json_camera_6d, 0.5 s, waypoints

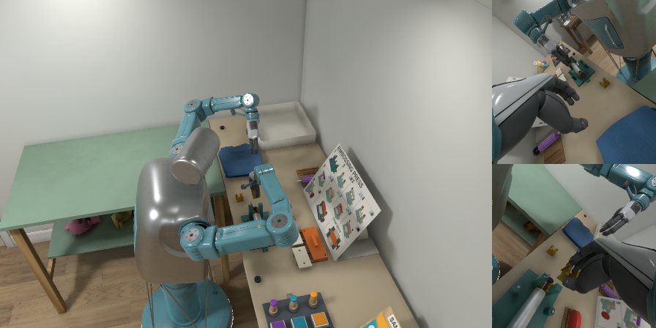R 42 119 1802, 4 76 65, -21 -63 75, 16, tips 15 30 124, 24 61 125, 6 61 125. L 31 -74 1978, 3 76 65, -18 -63 75, 41, tips 15 -19 124, 24 -75 125, 6 -75 125. Base. Camera 1423, -3 -76 -65
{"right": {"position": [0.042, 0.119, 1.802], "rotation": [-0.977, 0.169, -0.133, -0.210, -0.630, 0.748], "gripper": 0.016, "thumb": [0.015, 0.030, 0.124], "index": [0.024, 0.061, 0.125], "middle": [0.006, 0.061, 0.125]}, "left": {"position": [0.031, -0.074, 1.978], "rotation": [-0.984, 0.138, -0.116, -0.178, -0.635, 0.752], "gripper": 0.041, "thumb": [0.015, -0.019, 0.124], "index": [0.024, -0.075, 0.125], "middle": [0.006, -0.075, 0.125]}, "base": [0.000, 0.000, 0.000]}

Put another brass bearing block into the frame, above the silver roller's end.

{"right": {"position": [0.039, 0.150, 1.820], "rotation": [-0.983, 0.145, -0.112, -0.179, -0.633, 0.753], "gripper": 0.001, "thumb": [0.015, 0.038, 0.122], "index": [0.024, 0.057, 0.124], "middle": [0.006, 0.056, 0.124]}, "left": {"position": [0.031, -0.074, 1.978], "rotation": [-0.984, 0.138, -0.116, -0.178, -0.635, 0.751], "gripper": 0.040, "thumb": [0.015, -0.019, 0.124], "index": [0.024, -0.075, 0.125], "middle": [0.006, -0.075, 0.125]}, "base": [0.000, 0.000, 0.000]}
